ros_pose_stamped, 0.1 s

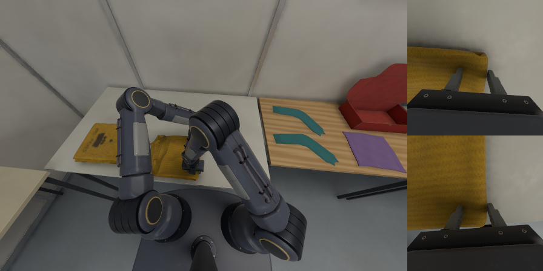R 301 87 32, 0 0 -100, 0 -100 0, 52. L 496 87 32, 0 0 -100, 0 -100 0, 52. Base. Head 6 56. Camera 44 8 796, 55 5 -83, 10 -100 0
right_pose: {position: {x: 0.3010, y: 0.0872, z: 0.0317}, orientation: {x: -1.000, y: 0.002, z: -0.001, w: 0.000}}
right_gripper: {position: 0.0523}
left_pose: {position: {x: 0.4958, y: 0.0872, z: 0.0319}, orientation: {x: -1.000, y: -0.002, z: -0.002, w: 0.001}}
left_gripper: {position: 0.0523}
base: {forward: 0.0000, left: 0.0000, turn_left: 0.000}
head: {pan: 0.099, tilt: 0.979}

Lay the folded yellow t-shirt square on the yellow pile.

right_pose: {position: {x: 0.3009, y: 0.0868, z: 0.0311}, orientation: {x: -1.000, y: 0.002, z: -0.001, w: 0.000}}
left_pose: {position: {x: 0.4957, y: 0.0867, z: 0.0301}, orientation: {x: -1.000, y: -0.003, z: -0.003, w: 0.001}}
base: {forward: 0.0001, left: 0.0001, turn_left: 0.000}
